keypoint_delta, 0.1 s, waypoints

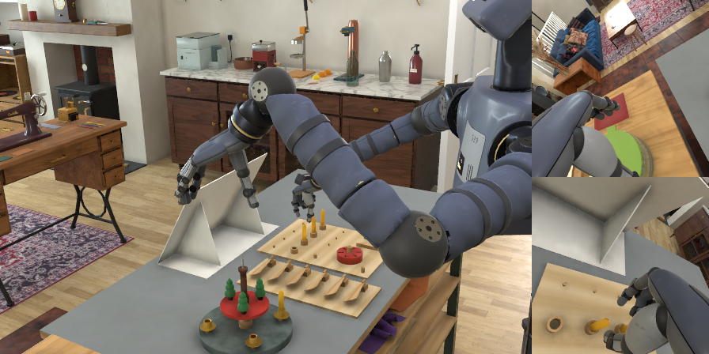R 95 822 1860, 0 100 0, -60 0 80, 23, tips 15 20 124, 15 73 125, 7 43 74, -10 40 66, -21 39 59. L -89 409 1011, 0 100 0, 94 0 -35, 96, tips 15 12 123, 21 -106 124, 4 -106 125, -13 -107 122, -28 -104 102. Base. Camera 930, -1 35 94, 100 3 0

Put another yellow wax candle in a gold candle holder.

R502526500495501507504501494t500505500i500495500m500500500r500500500l500500499 L500501500 B500500500
